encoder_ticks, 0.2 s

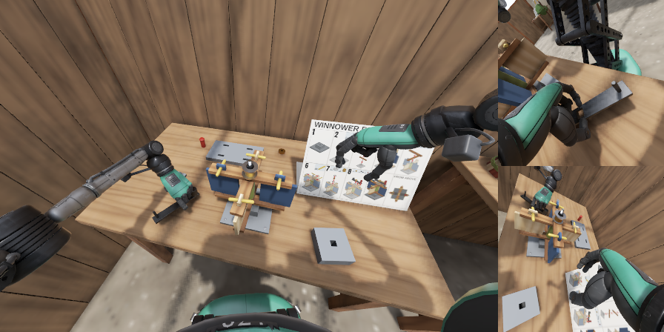R joints -1 62 23 132 84 -83 -8, 382 -281 291, 0 1 -100, 76 64 0, 50, tips 15 14 124, 24 79 125, 6 79 125, -10 40 66, -22 39 59. L joints 55 35 -58 60 92 -96 -117, 467 227 33, 0 0 -100, 70 71 0, 14, tips 17 -26 108, 20 -66 109, 6 -45 63, -10 -43 56, -22 -42 51. Torso joints 277. Base. Head -3 41. Camera 124 -5 591, 68 -4 -73, -6 -100 1
2038,2753,2315,3546,3000,1102,1959,50,15,14,124,24,79,125,6,79,125,-10,40,66,-22,39,59,2671,2445,1393,2731,3091,951,712,14,17,-26,108,20,-66,109,6,-45,63,-10,-43,56,-22,-42,51,277,0,0,2048,2009,2520

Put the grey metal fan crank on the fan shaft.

2036,2752,2318,3547,2999,1101,1959,50,15,14,124,24,79,125,6,79,125,-10,40,66,-21,39,59,2655,2494,1429,2837,3117,965,832,0,19,-47,96,21,-46,97,6,-45,63,-10,-42,56,-21,-42,51,277,0,0,2048,2010,2520
